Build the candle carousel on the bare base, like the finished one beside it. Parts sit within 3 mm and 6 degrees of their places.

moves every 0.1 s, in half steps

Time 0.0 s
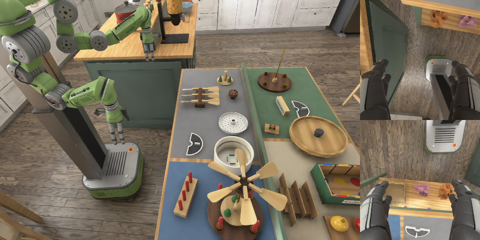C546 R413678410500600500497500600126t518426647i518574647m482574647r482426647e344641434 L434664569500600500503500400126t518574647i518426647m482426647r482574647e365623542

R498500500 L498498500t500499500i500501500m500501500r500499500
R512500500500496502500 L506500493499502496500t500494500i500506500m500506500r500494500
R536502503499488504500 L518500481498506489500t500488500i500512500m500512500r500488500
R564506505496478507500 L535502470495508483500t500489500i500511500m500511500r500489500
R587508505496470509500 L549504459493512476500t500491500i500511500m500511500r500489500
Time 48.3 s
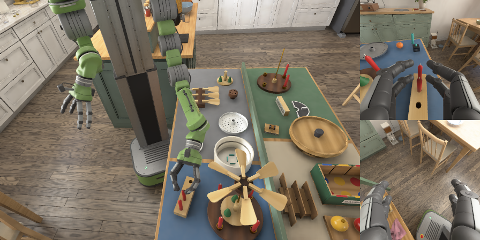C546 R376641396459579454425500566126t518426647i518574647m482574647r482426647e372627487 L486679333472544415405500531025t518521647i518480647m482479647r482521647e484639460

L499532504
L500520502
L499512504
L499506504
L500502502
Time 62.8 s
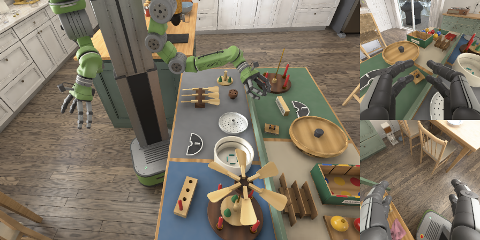C546 R377641396459579454425500566126t518426647i518574647m482574647r482426647e372627487 L584661442546543422414502450026t518521647i518479647m482479646r482521646e482649507

L439502410504512503500
L438502414504512503500
L438502414502512502500
L438504414502512502500
L438502414504512503500
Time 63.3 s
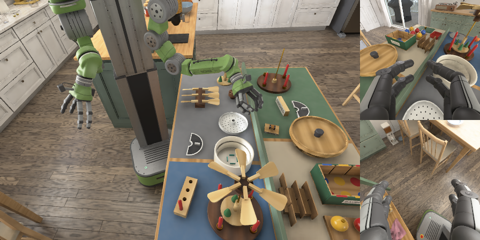C546 R377641396459579454425500566126t518426647i518574647m482574647r482426647e372627487 L567663417536547419409501459026t518521647i518479647m482479646r482521646e479648505

L440502414504510501500
L440502414504510501500
L438502414504512503500
L436502415502512502500
L433502417502512502500
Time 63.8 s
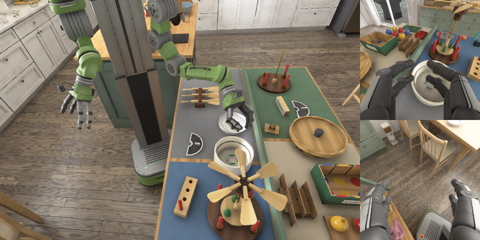C546 R377641396459579454425500566126t518426647i518574647m482574647r482426647e372627487 L550664392528550418405501469026t518521647i518479647m482479646r482521646e480647499

L430504421500514502500
L428506424498514500500
L427508428498516500500
L425508428498516502500
L425508428496516501500
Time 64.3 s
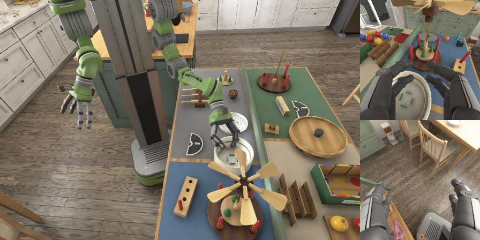C546 R377641396459579454425500566126t518426647i518574647m482574647r482426647e372627487 L530666370516549414402500482026t518521647i518479647m482479646r482521646e482646491

L425510430496514499500
L425510430496514499500
L425510430498516502500
L425508428498516502500
L425508428496516499500
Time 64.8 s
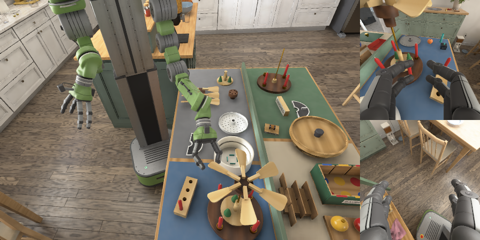C546 R377641396459579454425500566126t518426647i518574647m482574647r482426647e372627487 L509669349504547412400500496026t518521647i518479647m482479646r482521646e481644479

L425508428496516499500
L425508428496516499500
L425508430498514502500
L428508432498514502500
L442506443498512500500
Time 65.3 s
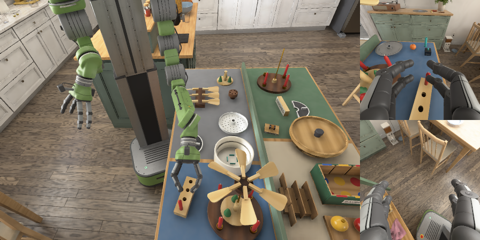C546 R376641396459579454425500566126t518426647i518574647m482574647r482426647e372627487 L488672329491545411400500510026t518521647i518479647m482479646r482521646e480639462

L457504459498510500500
L474502476
L486498489498504500500
L495498497
L498498500
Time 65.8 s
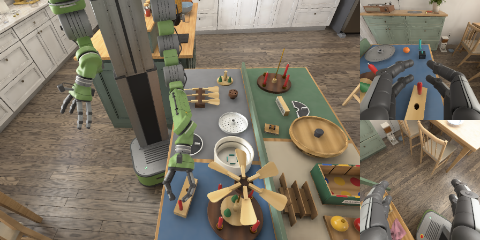C546 R376641396459579454425500566126t518426647i518574647m482574647r482426647e372627487 L483673323488544411401501514026t518521647i518479647m482479646r482521646e479635455

hold
hold
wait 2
L501496504
L503496507
hold
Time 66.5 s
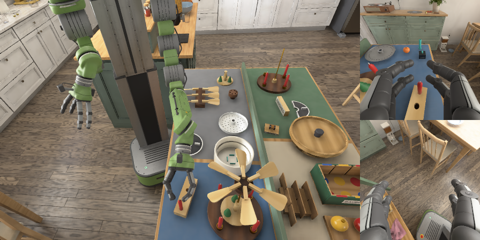C546 R376641396459579454425500566126t518426647i518574647m482574647r482426647e372627487 L483673324488544411401500514026t518521647i518479647m482479646r482521646e479635455

hold
hold
L500516502
L500534502
L500540502502500502500
L500538502
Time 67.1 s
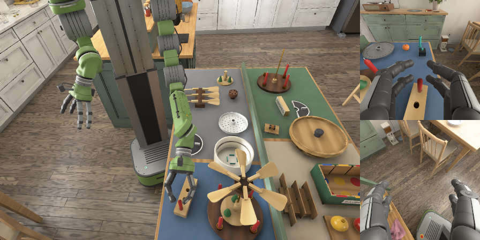C546 R376641396459579454425500566126t518426647i518574647m482574647r482426647e372627487 L483679323487544411401500514026t518521647i518479647m482479646r482521646e479636454

L499530504
L499522504
L500512502
L499506504
L499502504
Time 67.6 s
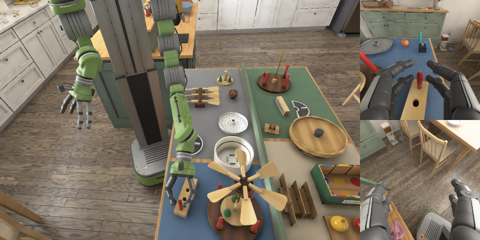C546 R376641396459579454425500566126t518426647i518574647m482574647r482426647e372627487 L483685324487544411401499514026t518521647i518479647m482479646r482521646e479636453

L500500502
hold
hold
Lt500497500i500503500m500502500r500498500
Lt500495500i500505500m500505500r500496500
Li500505500r500496500
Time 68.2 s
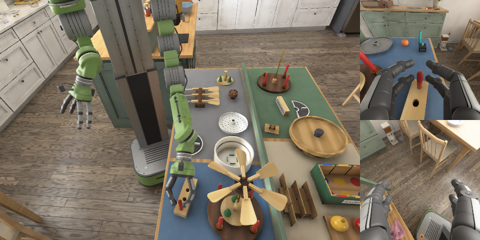C546 R376641396459579454425500566126t518426647i518574647m482574647r482426647e372627487 L483685324487544411401499514021t518518647i518481647m482481646r482520646e479636453

Lt500495500i500505500m500505500r500496500
Lt500495500i500505500m500505500r500496500
Lt500495500i500505500m500505500r500496500
Lt500495500i500505500m500505500r500496500
Lt500495500i500506500m500502500r500495500
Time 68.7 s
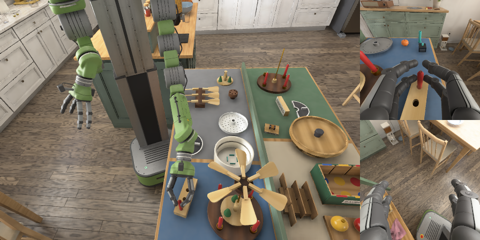C546 R376641396459579454425500566126t518426647i518574647m482574647r482426647e372627487 L483685324487544411401499514006t518511647i518489647m482487647r482515647e479636453

Lt500495500i500506500m500500499r500501500
Lt500495500i500506499m500500499r500501499
Lt500499499i500504498m500506498r500494498
Lt500496497i500508495m500511496r500488496
Lt500499498i500504497m500507498r500493498
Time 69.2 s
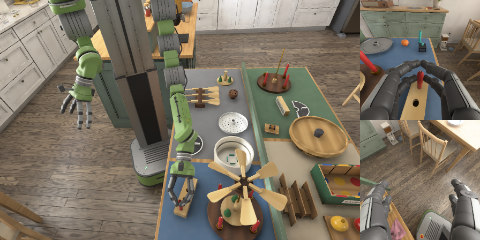C546 R376641396459579454425500566126t518426647i518574647m482574647r482426647e372627487 L483685324487544411401499514000t518507646i518494646m482488646r482514646e479636453

hold
hold
Li500503499
L502494502
L502478502
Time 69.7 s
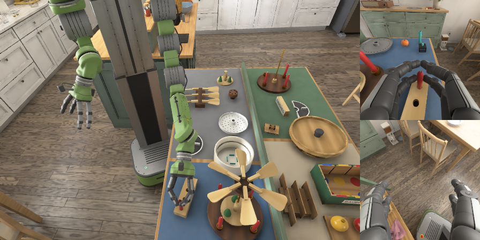C546 R376641396459579454425500566126t518426647i518574647m482574647r482426647e372627487 L483684324487544411401499514000t518507646i518494646m482488647r482513646e479636453

L500458502
L499442504
L503432507
L516430522498498500500
L532434541498494500500e506518542
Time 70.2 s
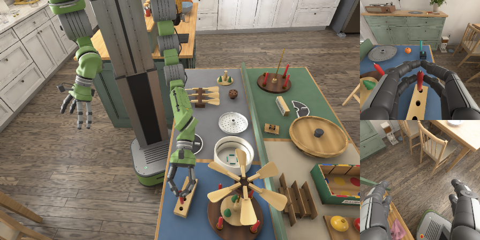C546 R376641396459579454425500566126t518426647i518574647m482574647r482426647e372627487 L486668327489544411401500513000t518507646i518494646m482488647r482513646e479635457

L550460563500492500500e507530557
L564484576500490500500
L567496581500490500500
L567498581500488500500
L567500581500488500500
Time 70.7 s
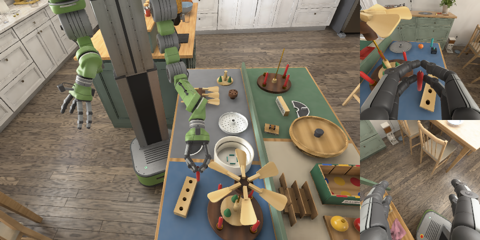C546 R377641396459579454425500566126t518426647i518574647m482574647r482426647e372627487 L503664348498544410400500503000t518507646i518494646m482488647r482513646e481643475

L567500581500488500500
L567498581500488500500
L567498581498490500500
L569500581498490500500
L569500581500488500500
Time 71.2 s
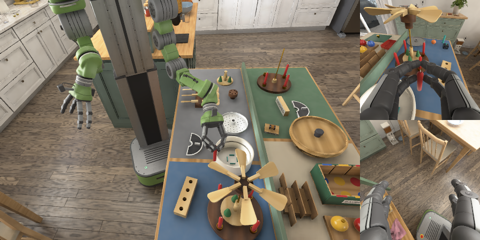C546 R377641396459579454425500566126t518426647i518574647m482574647r482426647e372627487 L522664370507544410400500492000t518507646i518494646m482488647r482513646e480647491

L567498581500488500500
L567500581500488500500
L568498579500488500500
L567498581500488500500
L567498581500488500500
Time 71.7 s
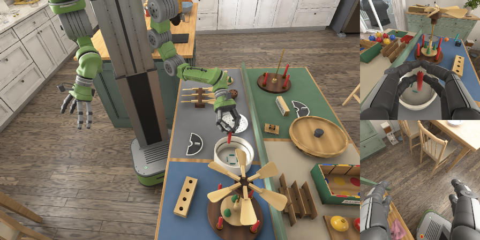C546 R377641396459579454425500566126t518426647i518574647m482574647r482426647e372627487 L540663392517544412402499481000t518507646i518494646m482488647r482513646e477649501

L565498581500488500500
L565498581500488500500
L568498579500488500500
L568498579500486498500
L565498581500482498500
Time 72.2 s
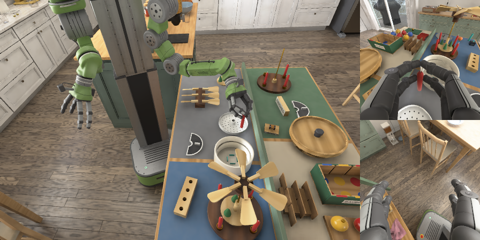C546 R377641396459579454425500566126t518426647i518574647m482574647r482426647e372627487 L559663414527544414405500470000t518507646i518494646m482488647r482513646e476649505

L565498581500480500500
L565496581500478500500
L563496580502474500500
L563496580502472500500
L563496580502472500500
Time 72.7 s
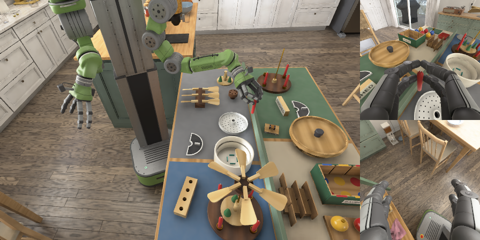C546 R377641396459579454425500566126t518426647i518574647m482574647r482426647e372627487 L577662437545544423414499449000t518507646i518494646m482488647r482513646e476648507

L561496580502472500500
L563496582502472500500
Re500498500 L565496581502472500500e518506502
L563496580502472500500
L563496580500472500500
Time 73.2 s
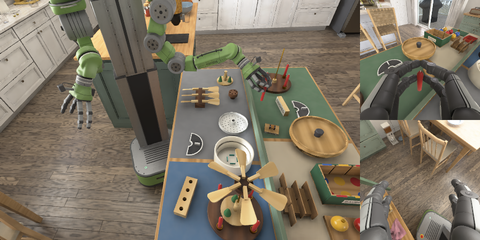C546 R377641396459579454425500566126t518426647i518574647m482574647r482426647e372627487 L595661460563546437429499429000t518507646i518494646m482488647r482513646e480649508

L563496580500472500500
L563498580502472502500
L564496578502472500500
L564496578502472500500
L559496581502470500500
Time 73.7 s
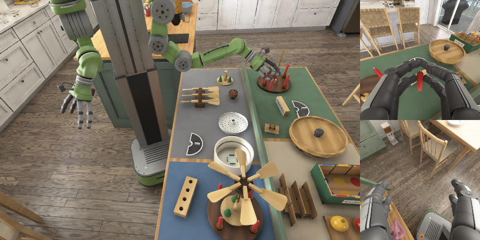C546 R377641397459579454425500566126t518426647i518574647m482574647r482426647e372627487 L614661482576547455450499414000t518507646i518494646m482488647r482513646e489647509

L554498586502470500500
L545500591502468500500
L534502593500466498500
L521504596500464498500
L512506600500464498500
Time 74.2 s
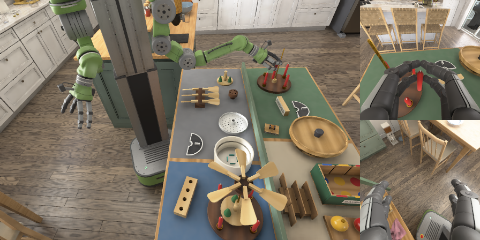C546 R377641397459579454425500566126t518426647i518574647m482574647r482426647e372627487 L624662509586547480478499402000t518507646i518494646m482488647r482513646e494646512

L508508600501464496500
L506508599501462496500
L506508599500462498500
L509510598500464498500
L507518587500468498500
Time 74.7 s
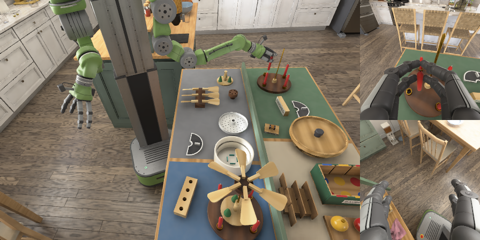C546 R377641397459579454425500566126t518426647i518574647m482574647r482426647e372627487 L626665537589545510511499401000t518507646i518494646m482488647r482513646e495646515

L504526570500474498500
L502536541502484498500
L500544512
L498532500
L496518497
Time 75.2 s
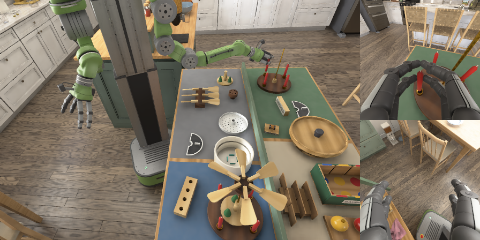C546 R377641397459579454425500566126t518426647i518574647m482574647r482426647e372627487 L627674545588544519521500402000t518507646i518494646m482488647r482513646e497647516

L496508497
hold
L498500500
hold
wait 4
L496496497
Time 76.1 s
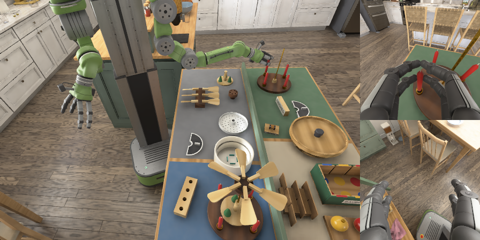C546 R377641397459579454425500566126t518426647i518574647m482574647r482426647e372627487 L627675545588544519521500402000t518507646i518494646m482488647r482513646e496647515

hold
hold
hold
L500506500498500500500
L500514500498500502500
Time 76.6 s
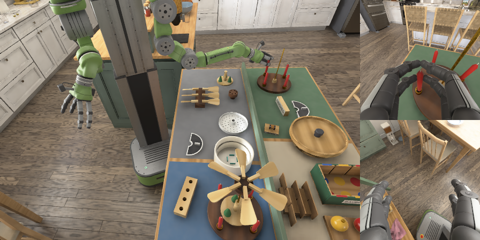C546 R377641397459579454425500566126t518426647i518574647m482574647r482426647e372627487 L627676544588545518521499402000t518507646i518494646m482488647r482513646e496647515

L500518502
L498518502
L498518500
L498516500
L498512500
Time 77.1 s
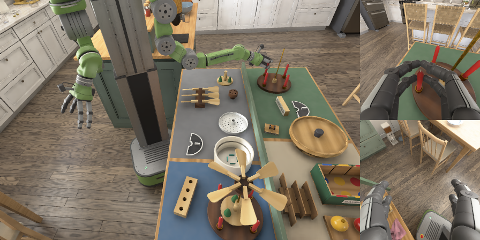C546 R377641397459579454425500566126t518426647i518574647m482574647r482426647e372627487 L627681545587545518521499402000t518507646i518494646m482488647r482513646e497648516

L496508499
L498504500
hold
hold
hold
Lt500502500i500498500m500503499r500497499
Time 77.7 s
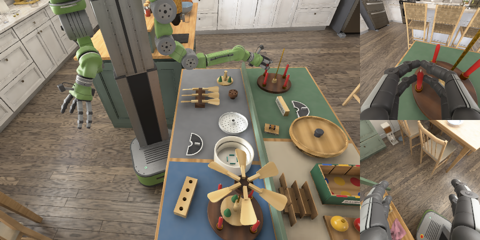C546 R377641397459579454425500566126t518426647i518574647m482574647r482426647e372627487 L627682545587545518521499402000t518507646i518494646m482488647r482513646e497648516

Lt500509501i500491501m500496500r500503500
Lt500513501i500486501m500492500r500507500
Li500487501m500492500r500507500
L498496502
hold
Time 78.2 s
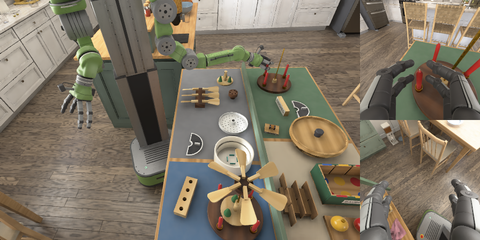C546 R377641397459579454425500566126t518426647i518574647m482574647r482426647e372627487 L627683545587545518521499402025t518521647i518480647m482479647r482521647e497648516

Li500499500
L498494500
L494474499
L488454498
L486446497
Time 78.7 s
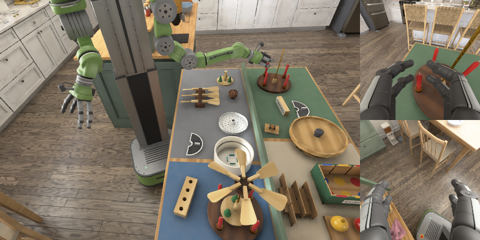C546 R377641397459579454425500566126t518426647i518574647m482574647r482426647e372627487 L625676544587545518521499402026t518521647i518479647m482479647r482521647e496648515

L486446497
L490460498
L496478501
L500488502
hold
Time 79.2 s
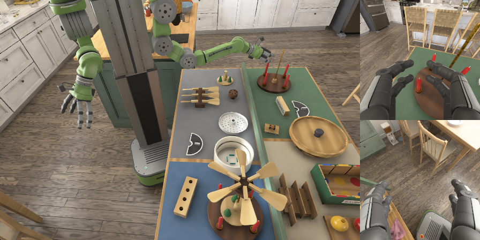C546 R377641397459579454425500566126t518426647i518574647m482574647r482426647e372627487 L624669544587545518521499402026t518521647i518479647m482479647r482521647e494647515

L498498500
hold
hold
L476500499500498500500t500504500i500496500m500496500r500504500
L451504498500496500500
L427506497500494502500m500497500
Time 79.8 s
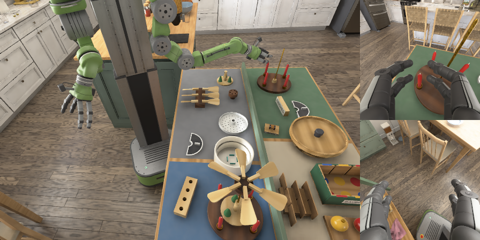C546 R377641397459579454425500566126t518426647i518574647m482574647r482426647e372627487 L619669544587545519522499402031t518524647i518476647m482476647r482524647e490648514

L411506498500494502500
L402510498500492502500
L400512498500492502500
L400512498500492502500
L402512498500492502500
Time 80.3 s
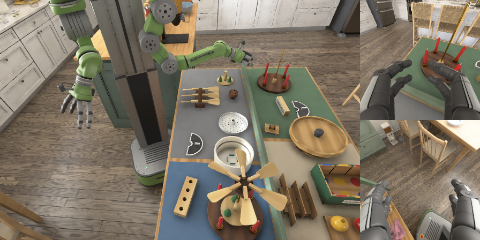C546 R376641397459579454425500567126t518426647i518574647m482574647r482426647e372627487 L593672543585547525529499404034t518525647i518475647m482475647r482525647e466649508

L400512498500492502500
L403512496500492502500
L405512497502492502500
L411512498502492502500
L429510500500494502500
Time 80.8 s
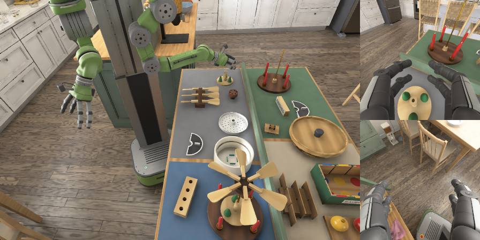C546 R376641397459579454425500567126t518426647i518574647m482574647r482426647e372627487 L567675542581549531535500406034t518525647i518475647m482475647r482525647e442643501

L451508500500496502500
L471504500
L485502501500498500500
L494502501
L498502502
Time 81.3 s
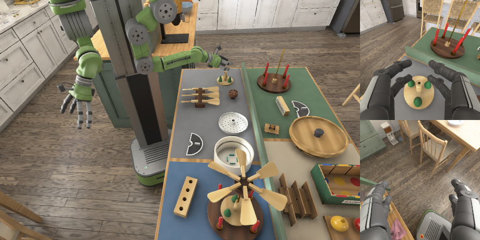C546 R376641397459579454425500566126t518426647i518574647m482574647r482426647e372627487 L559676542580550533537500407034t518525647i518475647m482475647r482525647e435640498

hold
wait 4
L502502502
hold
hold
hold
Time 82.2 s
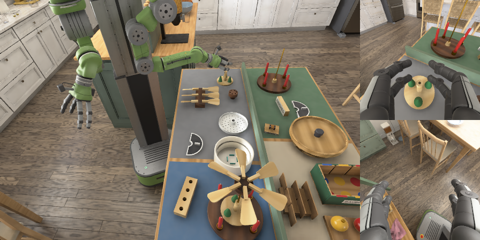C546 R376641397459579454425500566126t518426647i518574647m482574647r482426647e372627487 L559677542580550533537500407034t518525647i518475647m482475647r482525647e436641498

L500520500
Re500498500 L502542500e504522501
Re500496500 L502544502e504528499
Re500496500 L500538502e502522498
L500526500
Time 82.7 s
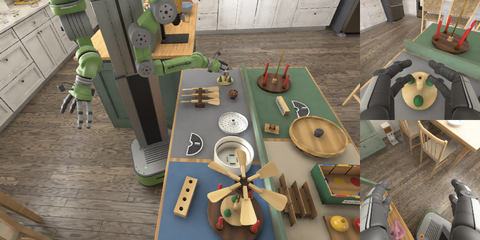C546 R376641397459579454425500566126t518426647i518574647m482574647r482426647e372626487 L559686542580550533537500407034t518525647i518475647m482475647r482525647e436645498

L500516500
L500508500
hold
L500502500
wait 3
Lt500495500i500506500m500505500r500495500
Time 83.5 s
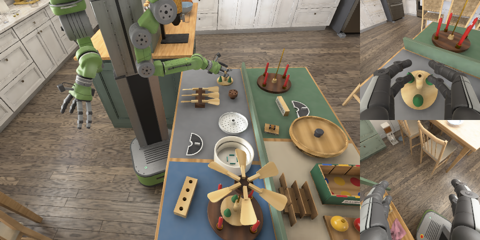C546 R376641397459579454425500566126t518426647i518574647m482574647r482426647e372626487 L559688542580550533537500407034t518525647i518475647m482475647r482525647e436646498

hold
Lt500495500i500506500m500505500r500495500
Lt500495500i500506500m500506500r500495500
Lt500495500i500506500m500505500r500495500
Lt500495500i500506500m500506500r500495500
